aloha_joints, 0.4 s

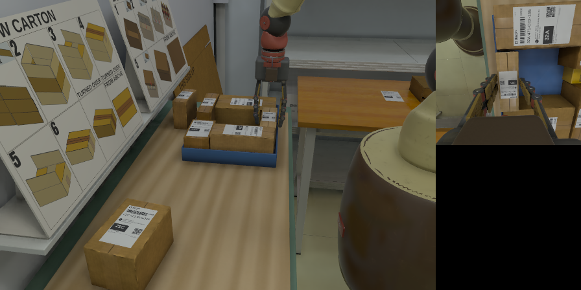R joints 45 0 49 96 0 35 -131, 368 -330 89, 0 0 -100, 100 -6 0, 54. Torso joints 252. Camera 409 708 542, 10 -88 -47, -99 -10 -1
[0.778, -0.002, 0.859, 1.670, 0.007, 0.611, -2.294, 0.41, 0.252]

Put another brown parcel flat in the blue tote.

[0.711, -0.109, 0.821, 1.741, -0.013, 0.672, -2.223, 0.72, 0.252]
